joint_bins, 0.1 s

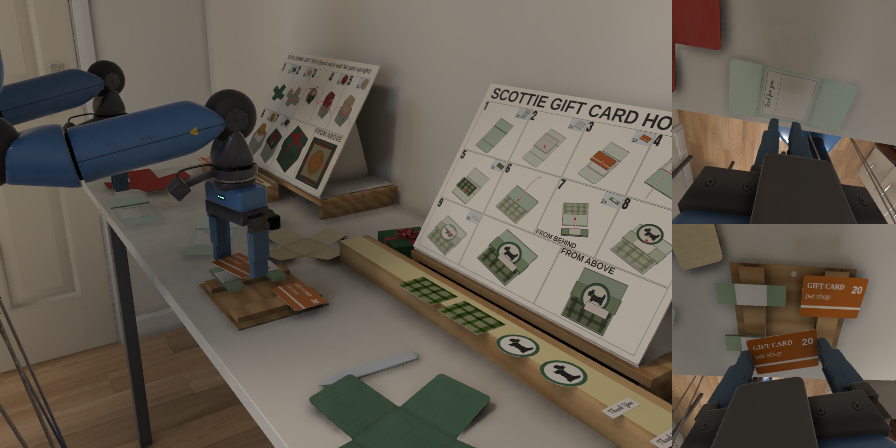R joints 23 -7 107 0 -100 -21, 366 -337 66, 0 -1 -100, -3 -100 1, 85. L joints -7 0 100 0 -100 -8, 436 175 68, 0 0 -100, -26 -97 0, 16. Torso joints 812. Base. Camera -162 -1059 452, 67 65 -35, 70 -72 -1

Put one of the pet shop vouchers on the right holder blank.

109 132 125 128 126 126 222 128 128 128 128 128 128 43 128 128 128 128
